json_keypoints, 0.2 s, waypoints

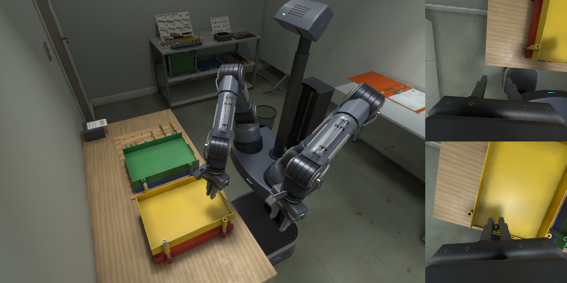R 424 139 207, 16 5 -99, 35 -94 1, 13. L 302 381 281, 14 0 -99, -1 -100 0, 40. Base. Camera 680 663 977, -34 -68 -65, -90 44 0
{"right": {"points": [404.9, 132.9, 325.2, 418.1, 154.4, 206.8, 429.6, 123.9, 207.0]}, "left": {"points": [285.1, 381.4, 399.6, 301.6, 351.3, 280.8, 301.9, 411.2, 280.8]}, "base": [0.0, 0.0, 0.000]}

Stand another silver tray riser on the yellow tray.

{"right": {"points": [394.1, 183.9, 313.7, 409.3, 201.1, 195.5, 417.2, 182.7, 195.5]}, "left": {"points": [285.1, 381.8, 399.4, 301.6, 351.6, 280.6, 302.0, 411.5, 280.6]}, "base": [-0.2, -0.1, 0.000]}
